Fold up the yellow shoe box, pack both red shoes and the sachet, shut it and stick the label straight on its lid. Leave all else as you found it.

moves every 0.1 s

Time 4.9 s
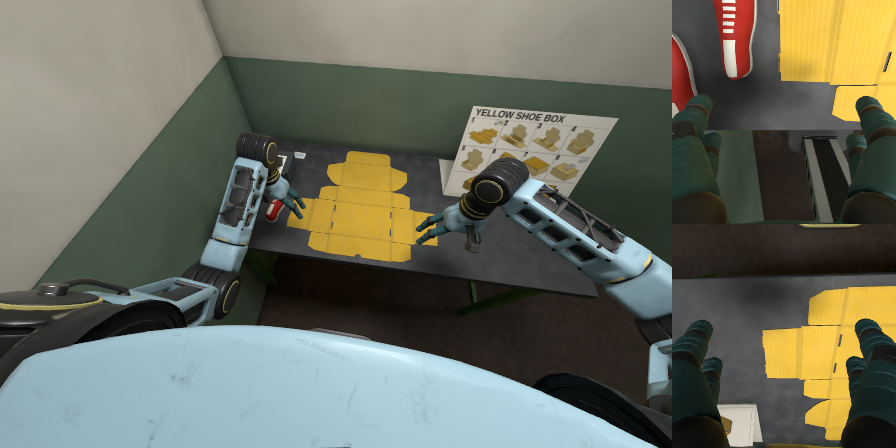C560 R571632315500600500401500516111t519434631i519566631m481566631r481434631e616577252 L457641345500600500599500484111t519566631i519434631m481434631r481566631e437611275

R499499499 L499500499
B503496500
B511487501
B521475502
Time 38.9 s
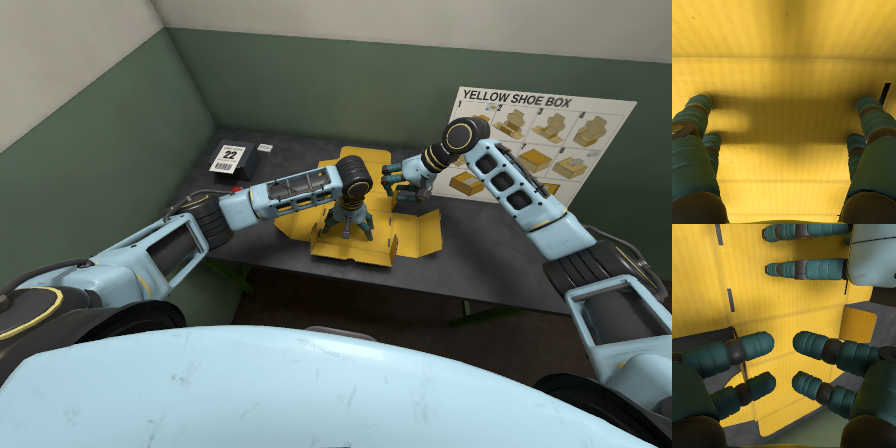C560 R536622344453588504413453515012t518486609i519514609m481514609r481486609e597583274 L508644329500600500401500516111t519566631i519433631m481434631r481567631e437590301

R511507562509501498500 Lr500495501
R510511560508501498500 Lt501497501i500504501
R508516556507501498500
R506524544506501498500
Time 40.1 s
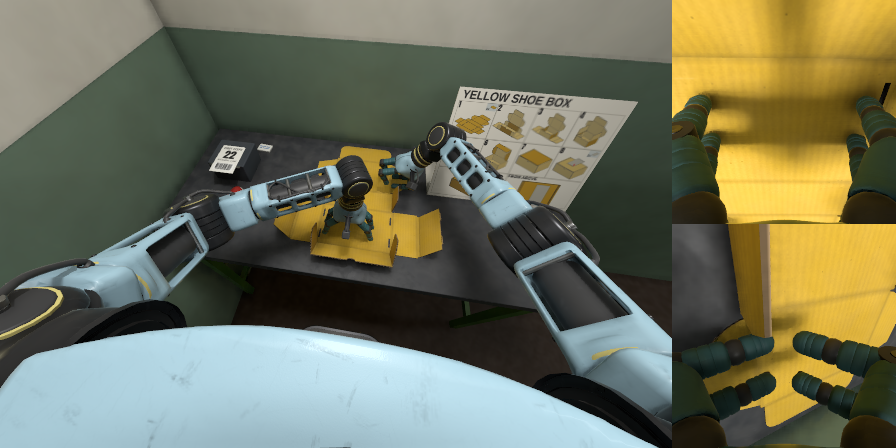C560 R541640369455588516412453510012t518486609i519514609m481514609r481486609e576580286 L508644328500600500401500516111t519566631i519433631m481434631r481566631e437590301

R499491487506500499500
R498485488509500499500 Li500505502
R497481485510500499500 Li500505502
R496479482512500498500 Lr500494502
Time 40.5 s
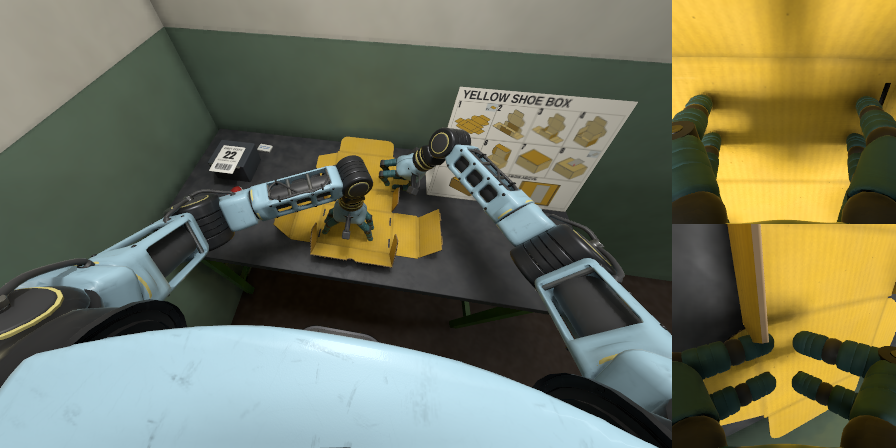C560 R540635366457587525411454506012t518486609i519514609m481514609r481486609e586583280 L508644328500600500401500516111t518566631i519434631m481434631r481567631e437590301

R495478478513499498500 Li500505502
R494480473515500498500t500501499
R494481470516500498500 Lm500504502
R493485466516500498500
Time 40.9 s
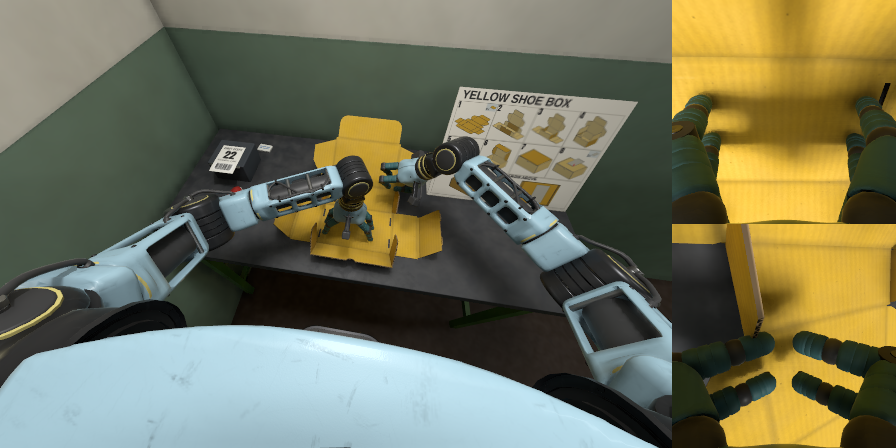C560 R539629358460583540410457498011t518486609i519514609m481514609r481486609e597586271 L508644328500600500401500517111t518566631i519434631m481434631r481566631e437590301

R492489464517500498500
R492494463517500498500 Li500506502
R492499463517499498500 Lt500496501r500494501
R492504466515499498500 Lm500505501
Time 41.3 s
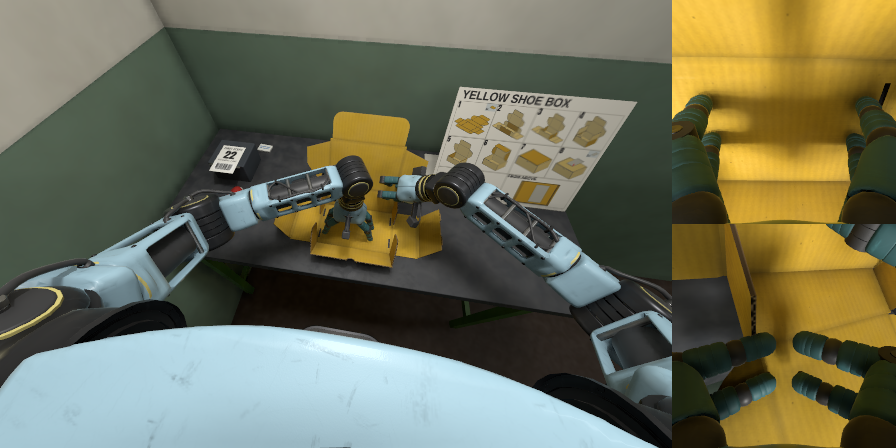C560 R537626347462575555409461490010t518487608i519514609m481514609r481486609e605588260 L508644329500600500401500517111t518566631i519434631m481434631r481566631e437590301

R493506471513499498500
R494506480508500499500t501499502
R497505490t501498502
Rt500498502 Lt501496502
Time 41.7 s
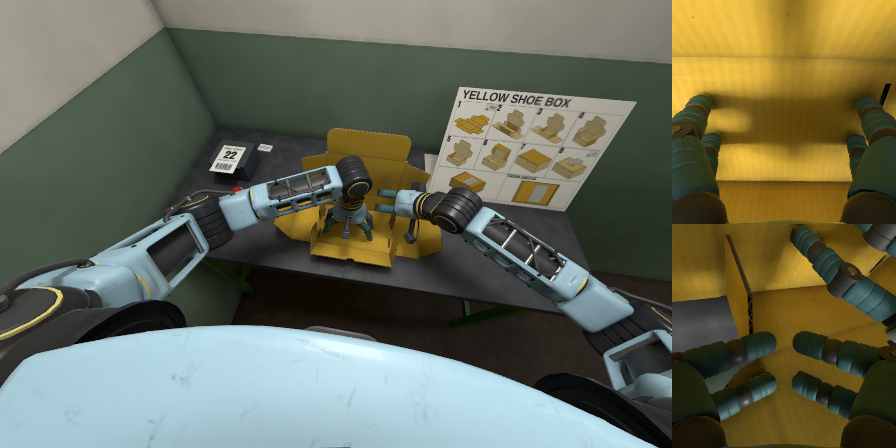C560 R535627341463570561408463486010t519487608i519514609m481514609r481486609e608590252 L508644329500600500401500517111t518566631i519434631m481434631r481566630e437590302

L499507500500500500500
Rr500500501 Lr500494503
Rt500498502
hold
Rt500497502r500499501 L499505499m500504502
L498500499
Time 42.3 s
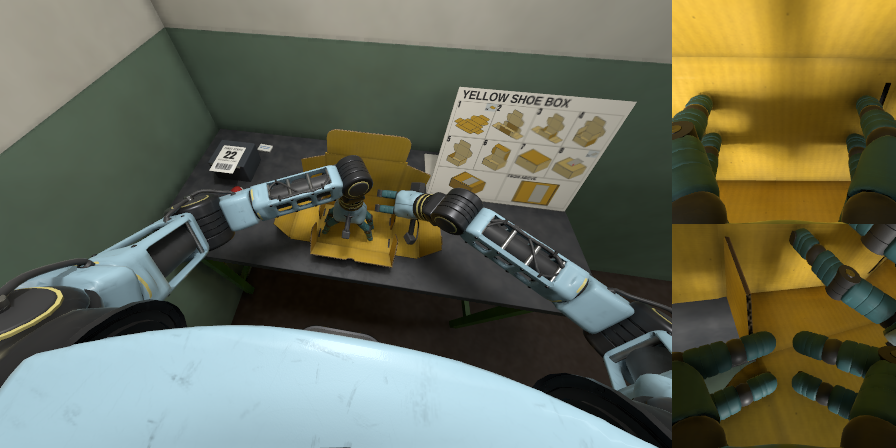C560 R535627341463570561408463486010t519487609i519514609m481514609r481487609e608590252 L508644329500600500401500517111t519566631i519434631m481434631r481566631e437590302

L498493499
L499484499t500496501
L499476499t500490500i500510500m500510500r500490500
L499474499t499491499i500509499m500510499r500492499
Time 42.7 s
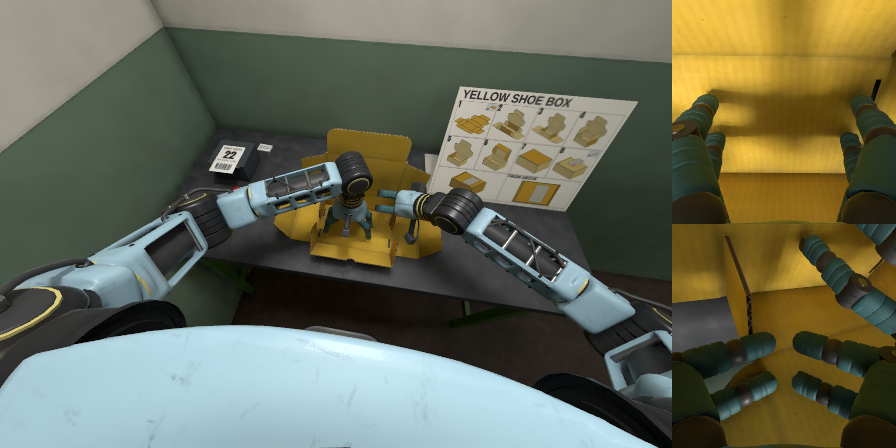C560 R535627340463570561408463486010t519487609i519514609m481514609r481486609e608590252 L508640328500600500401500517104t519561633i519440633m481439633r481560633e436589302

L497472498t499492498i500508498r500493498
Rt500496503 L495467497499500498500t500491499i500508499m500509499r500493499
L491464494499500496500t500490499i500510499m500510499r500491499
L486467492498500491500t500488492i500511494m500511496r500490497
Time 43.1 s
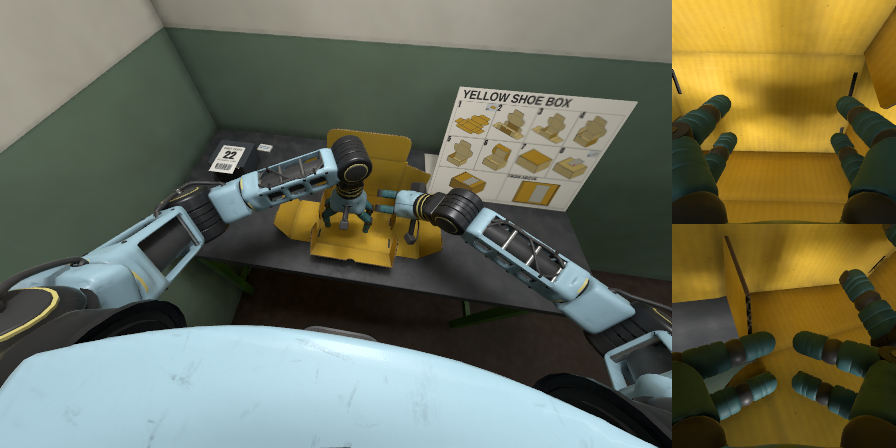C560 R535627340463570561408463486011t519487609i519514609m481514609r481486609e608590252 L507629327502600500401502517081t519548631i519450631m481450631r481550632e434587303

Rr500499500 L482474491497500487500t500487487i500511489m500511490r500490492
L478483490496500483500t500484483i500517483m500516484r500487486
Rr500500499 L476489489496500480500t500487486i500515485m500515484r500484483
L475492488496500479500t500490490i500512488m500512487r500487486
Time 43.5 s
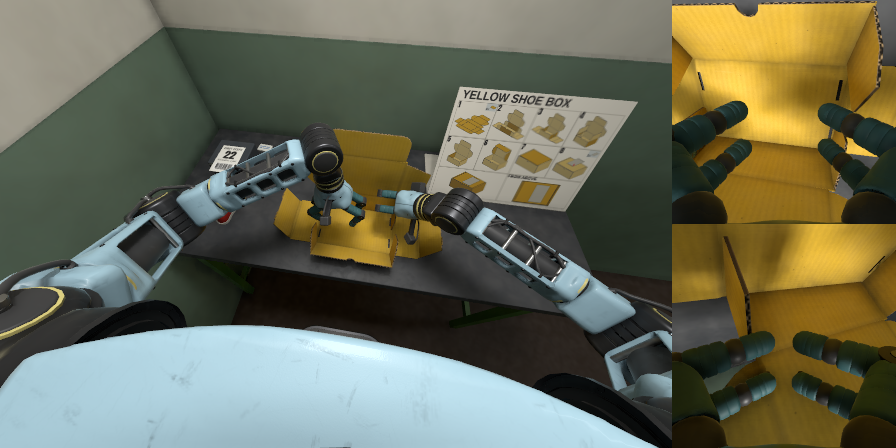C560 R535627340463570561408463486011t519486609i519514609m481514609r481486609e608590252 L501622324519598497403520516045t519530615i519468617m481467618r481535620e421588299

L475494488496500479500t500491495i500508492m500508491r500490490
Rt499496503 L477497488496500481500t500491497i500508495m500508494r500492493
L478503488497500484500t500490499i500508497m500509497r500492496
L481511488498501488500t500494499i500509499m500510499r500491498
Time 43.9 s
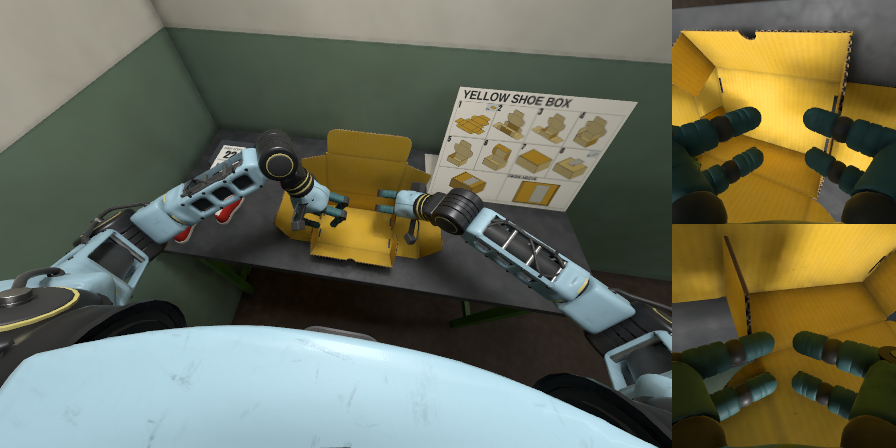C560 R535627340463570561408463486012t518486609i519514609m481514609r481486609e609590252 L494621320540591493410541515024t519519609i519478610m481477609r481523610e406589289

Rr500500501 L484516489t500495500i500505500m500505500r500494500
Rt500497502 L488517492499500496500i500505500m500505500r500495500
L493514496i500504500m500504500r500495500
L497510505t500498499i500504498m500505498r500496498
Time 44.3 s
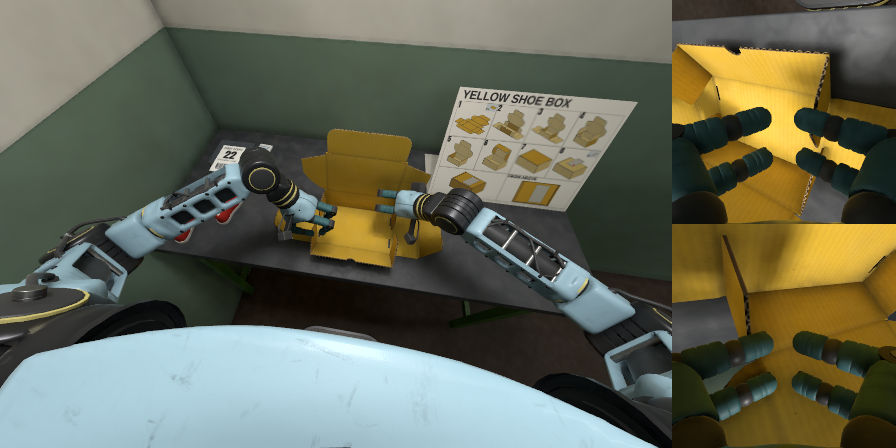C560 R535627341463570561408463486012t518485610i519514609m481514609r481486609e609590252 L490625318546588492413547515014t519514609i519484609m481484609r481517609e399588283

L501507513t500499500i500502500m500502500r500498500
L504504520r500499500
Rr500499501 L505503523501500500500t500501501
L506504526504500500500
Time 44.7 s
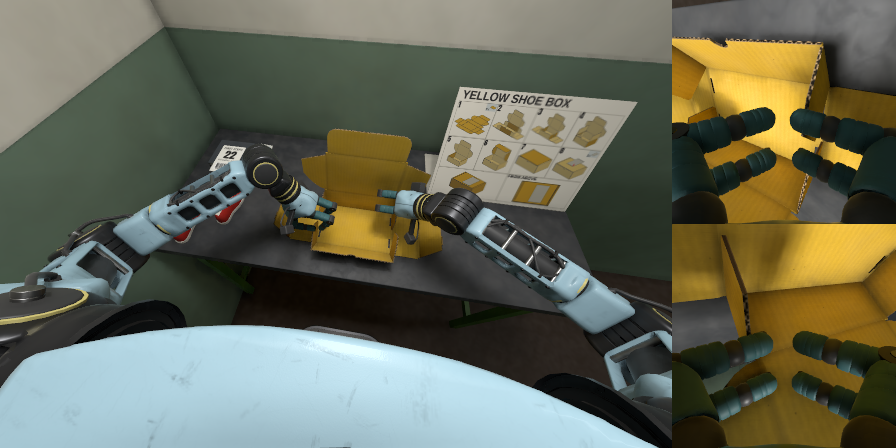C560 R535627341463570561408463486012t517485610i519514609m481514609r481487609e609590252 L490627323547588492413547515009t519512607i519486609m481486609r481514609e402589285

Rt501499501 L507506527507500499500t500503502
L507509526509500499500t500504503
L506511523509500499500
L506513520507500499500t500505504
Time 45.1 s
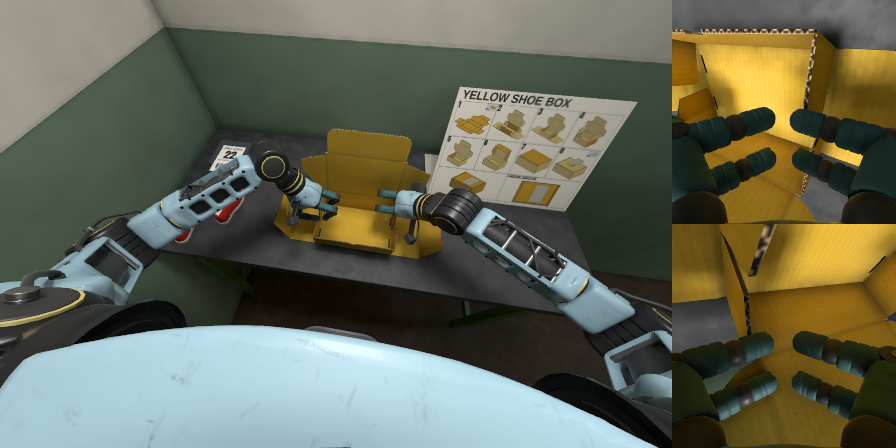C560 R535627341463570561408463486012t518486609i519514609m481514609r481486609e608590252 L492629332547588498414547518008t518511607i519486609m481486609r481514609e405590288

Rt501498502 L505513515503500499500
L504511508495499501500t500506504
R500501501 L503509501490499501500t500506505
R499497501t500498502 L502506498491499501500t500507505
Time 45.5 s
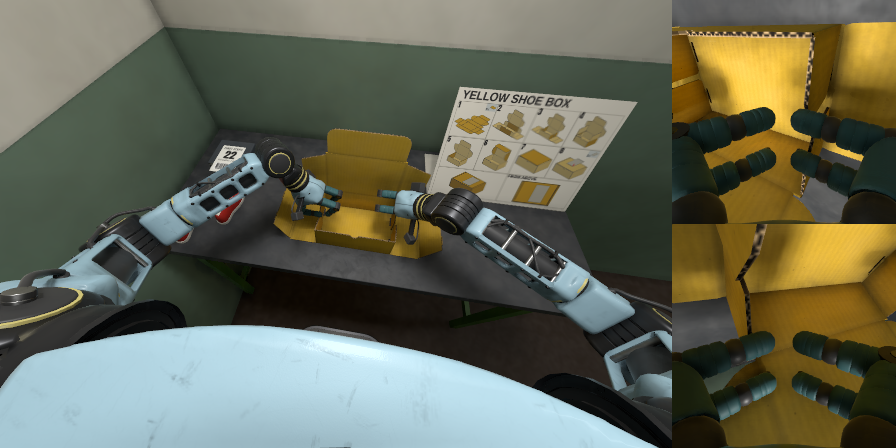C560 R535627341463570561408463486011t519486609i519514609m481514609r481486610e608590252 L494632336547588497413547517009t518512607i519486609m481486609r481513607e409591290

R498491500 L501506498494500501500
R497483497 Lt501507505r500503503
R498479493500500500500t500492500i500509500m500509500r500492500 Lt501507505r500504504
R502484492497500500500t500492499 Lr500505505
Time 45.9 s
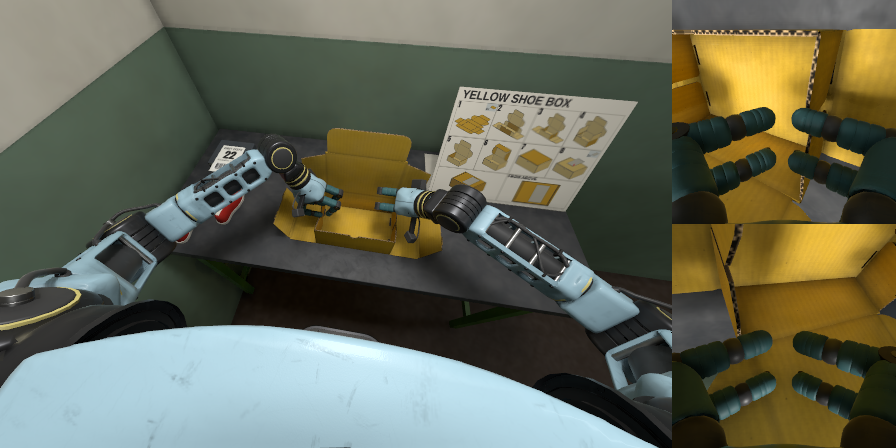C560 R534623339463570561408463486015t519483611i519515610m481515610r481485610e609589252 L494631335546589492413547515010t520513608i519486609m481486609r481511607e410591291

R507491492492500500500t500494498r500493499 Lt499507506
R514496491486501500500 Lt498508506r500505505
R519497487481501499500
R522497484478502499500r500499500 Lr500506505
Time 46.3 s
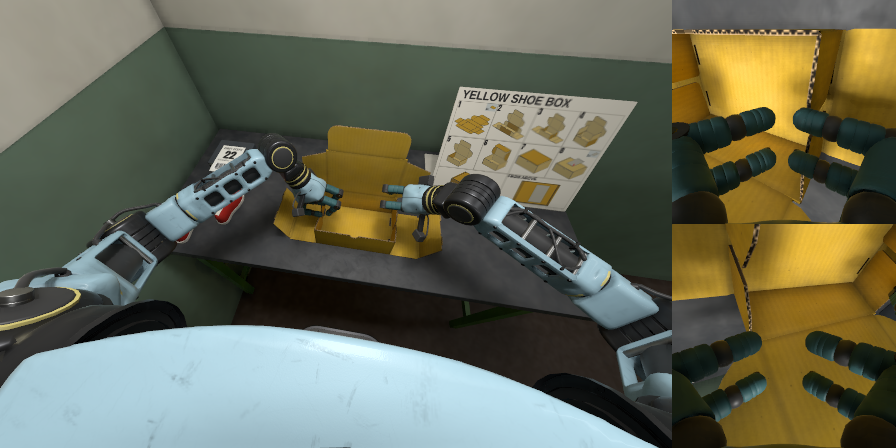C560 R538620336463577552408462492029t519477609i519522610m481522610r481478609e611585253 L494631335546589492413546515011t518514609i519486609m481486609r481511607e410591291

R524497483476502499500 Lr500507505
R525497482474502499500 Lr500508505
R525497482474501499500 Lr500508506
R527498483474501499500 Lr500508506
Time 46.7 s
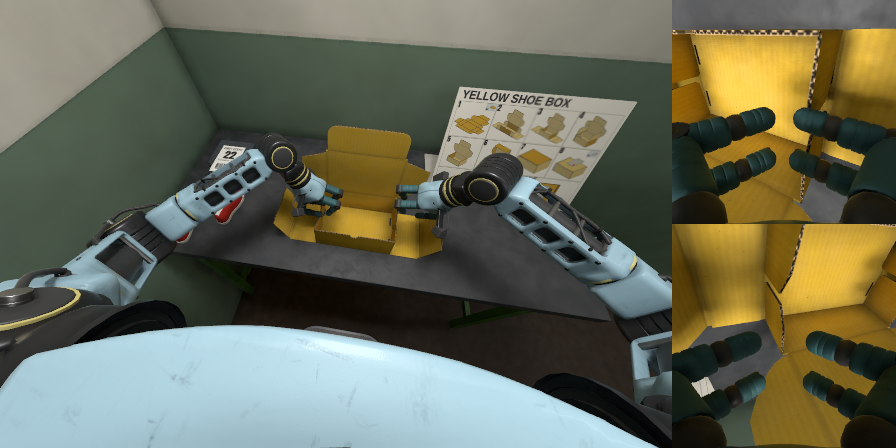C560 R546620330465589531408462504029t519477609i519523609m481523609r481478609e613581255 L494631335546589492413546515011t519514609i519486609m481486609r481512608e410591291

R529501483476501499500 Lr500508506
R535506484480501499500 Lr500509506
R538514486485501498500
R538525489490500498500
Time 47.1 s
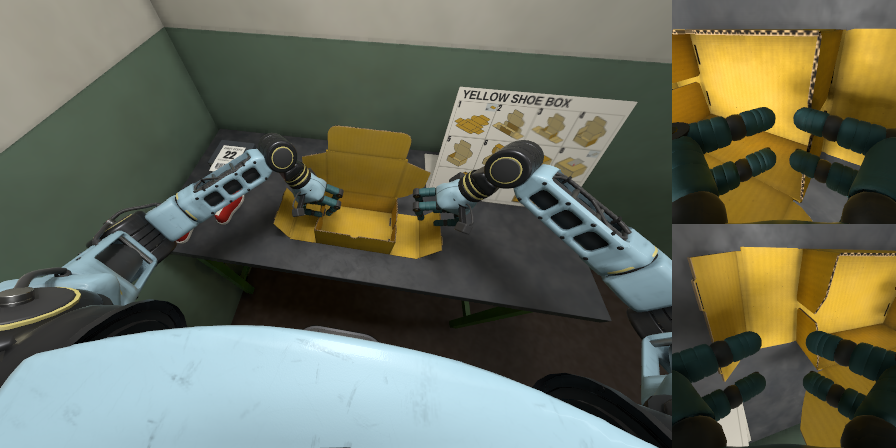C560 R557622324466594510407465514029t519477609i519523609m481523609r481478609e615578254 L494631335546589492413546515011t519514609i519486609m481486609r481512608e410591291

R531534493 Lr500510507
R518538496
R506535498
R498528500 Lr500510507
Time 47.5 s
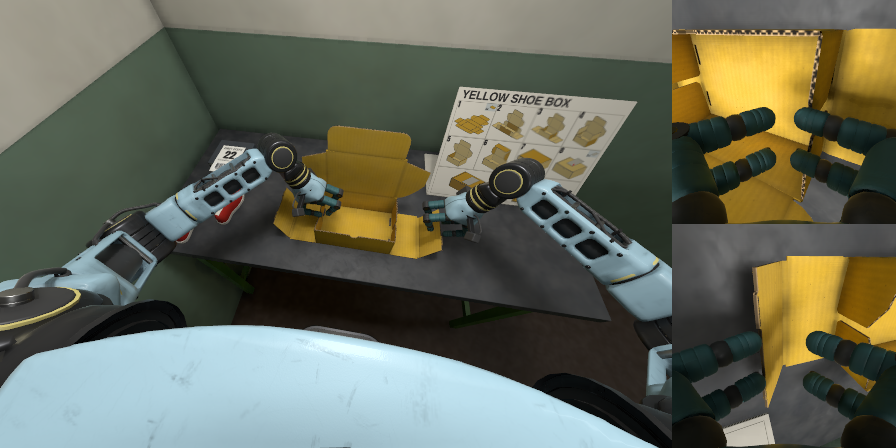C560 R565632323467594505407467515029t519477609i519523609m481523609r481478609e615580251 L494631335545589492413546515012t519514610i519486609m481486609r481513608e410591291

R495518501t499505500i500495499m500495499r500505500
R495511501r500501500 Lt500506504r500511507
R495506500t500505500i500495500m500495500
R496503500t500505500i500495500m500495500r500498500
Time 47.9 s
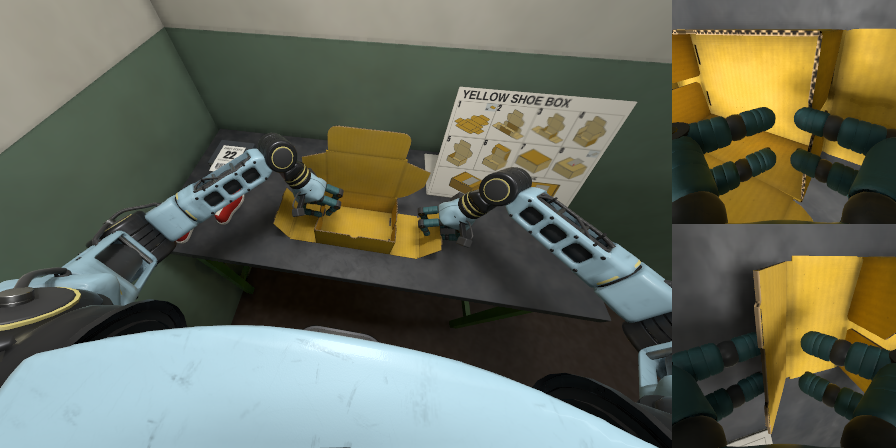C560 R563638323467594505407467515020t518482609i519519609m481519609r481479609e614581251 L494631335545589493413546515012t519514610i519486609m481486609r481513608e410591291

R497501500t500505500i500495500m500495500
Rt500505500i500495500m500495500
Rt500499500i500495500m500495500 Lt500505504
Rt500498500i500495500m500495500 Lr500511508
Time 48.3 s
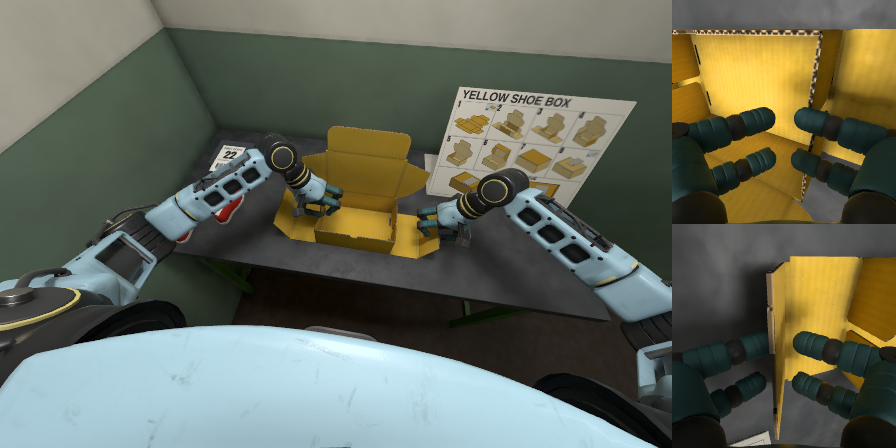C560 R563638323467594505407467515010t518487609i519513609m481513609r481478609e614582252 L494631335545589493413546515012t519514610i519486609m481486609r481513608e410591291

Ri500495500m500495500
Ri500495500m500495500
Ri500495500m500495500
Ri500495500m500495500 Lt500505503r500511507
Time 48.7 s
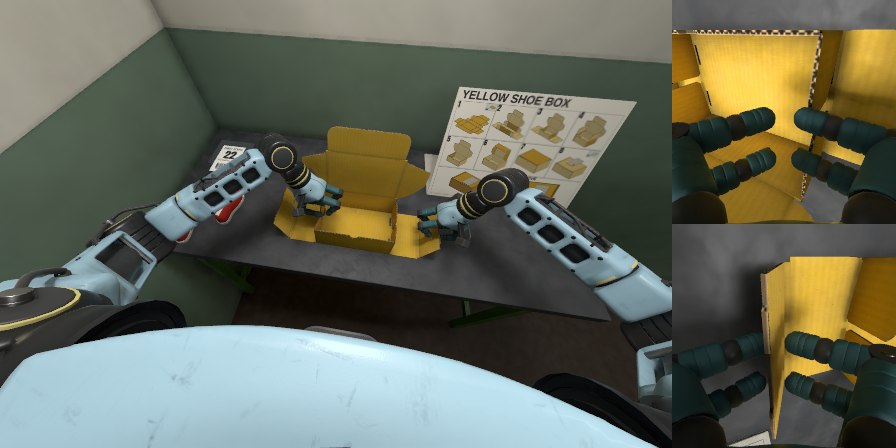C560 R563638323467594505407467515007t518484609i519508609m481508609r481478609e614582252 L494631335545589493413546515011t519514610i519486609m481486609r481514609e410591291

R499500501t500503499i500497498m500497498r500505498
Rt500502500i500498500m500498500r500502500
R499500501t500505500r500505500
R499500501t500499501r500504501
